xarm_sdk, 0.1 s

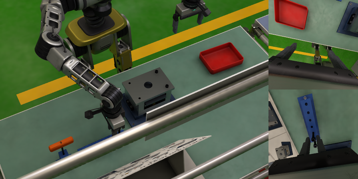R 569 -278 1016, 0 0 -100, -99 10 0, 22. L 370 221 1134, 0 0 -100, -11 -99 0, 110. Base. Camera 1295 -699 2374, -49 35 -80, 56 83 2
right.set_servo_cartesian([569.1, -278.2, 1015.6, 179.9, -0.2, -95.8])
right.set_gripper_position(168)
left.set_servo_cartesian([369.9, 221.0, 1133.5, 179.9, -0.1, -6.5])
left.set_gripper_position(850)
base.move(0.0, 0.0, 0.0)

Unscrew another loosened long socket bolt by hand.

right.set_servo_cartesian([569.1, -278.2, 1020.6, 179.9, -0.3, -95.8])
left.set_servo_cartesian([369.7, 221.2, 1133.6, 179.9, -0.1, -6.5])
